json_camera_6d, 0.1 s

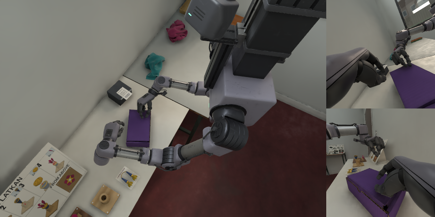R -114 44 1285, -6 97 25, -85 8 -52, 5, tips 16 33 124, 22 63 126, 5 43 74, -11 40 66, -27 37 60. L -227 101 1170, 20 -9 98, -3 99 10, 0, tips 15 -36 124, 21 -57 125, 5 -43 74, -11 -40 66, -27 -37 59. Base. Camera 1243, 7 -49 -87
{"right": {"position": [-0.114, 0.044, 1.285], "rotation": [0.521, 0.246, -0.818, -0.851, 0.078, -0.519], "gripper": 0.005, "thumb": [0.016, 0.033, 0.124], "index": [0.022, 0.063, 0.126], "middle": [0.005, 0.043, 0.074], "ring": [-0.011, 0.040, 0.066], "little": [-0.027, 0.037, 0.060]}, "left": {"position": [-0.227, 0.101, 1.170], "rotation": [0.979, 0.050, -0.196, -0.031, 0.995, 0.097], "gripper": 0.000, "thumb": [0.015, -0.036, 0.124], "index": [0.021, -0.057, 0.125], "middle": [0.005, -0.043, 0.074], "ring": [-0.011, -0.040, 0.066], "little": [-0.027, -0.037, 0.059]}, "base": [0.000, 0.000, 0.000]}

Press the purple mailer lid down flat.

{"right": {"position": [-0.112, 0.049, 1.294], "rotation": [0.516, 0.247, -0.820, -0.854, 0.071, -0.515], "gripper": 0.009, "thumb": [0.014, 0.029, 0.124], "index": [0.022, 0.063, 0.126], "middle": [0.005, 0.043, 0.074], "ring": [-0.011, 0.040, 0.066], "little": [-0.027, 0.037, 0.059]}, "left": {"position": [-0.226, 0.101, 1.171], "rotation": [0.979, 0.050, -0.197, -0.031, 0.995, 0.097], "gripper": 0.000, "thumb": [0.015, -0.036, 0.124], "index": [0.021, -0.057, 0.125], "middle": [0.005, -0.043, 0.074], "ring": [-0.012, -0.040, 0.066], "little": [-0.027, -0.037, 0.059]}, "base": [0.000, 0.000, 0.000]}
